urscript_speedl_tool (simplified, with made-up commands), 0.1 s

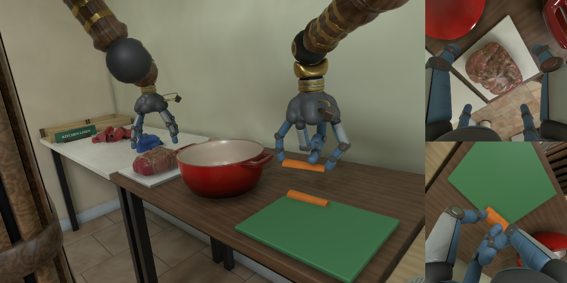R 227 276 714, 0 100 0, -72 0 70, 110, tips 0 -40 177, -25 0 114, 1 90 179, 7 0 165. L -261 272 1161, 0 100 0, 77 0 -64, 195, tips 0 110 179, 110 0 179, 0 -110 179, -110 0 179. Base. Camera 416, -3 26 96, 99 11 0

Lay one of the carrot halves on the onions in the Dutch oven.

right: speedl(in_tool([0.025, 0.218, -0.082, 0.01, -0.02, -0.15]), a=5)
right: rq_move(131)
right: set_thumb([0.000, 0.000, 0.000])
right: set_index([0.000, 0.000, 0.000])
right: set_middle([0.000, 0.000, 0.000])
right: set_ring([0.000, 0.000, 0.000])
left: speedl(in_tool([0.000, 0.000, 0.000, 0.00, 0.00, 0.00]), a=5)
left: rq_move(0)
left: set_thumb([0.000, 0.000, 0.000])
left: set_index([0.000, 0.000, 0.000])
left: set_middle([0.000, 0.000, 0.000])
left: set_ring([0.000, 0.000, 0.000])
set_base([0.000, 0.000, 0.00])
